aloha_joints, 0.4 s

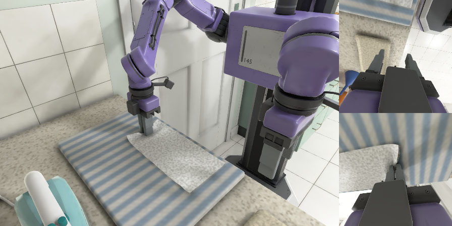R joints 127 11 34 80 -17 -71 55, 574 -118 33, 0 3 -100, -1 -100 -3, 7. L joints 132 44 53 91 -29 -102 -22, 534 250 141, 0 -1 -100, -100 -1 0, 60. Torso joints 635. Camera 886 349 459, -55 -63 -55, -74 67 -3
[2.304, 0.761, 0.917, 1.595, -0.510, -1.772, -0.378, 0.64, 2.212, 0.192, 0.595, 1.388, -0.304, -1.235, 0.956, 0.08, 0.635]

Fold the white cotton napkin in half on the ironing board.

[2.305, 0.763, 0.917, 1.597, -0.511, -1.772, -0.378, 0.64, 2.263, 0.154, 0.612, 1.354, -0.237, -1.336, 0.998, 0.08, 0.635]
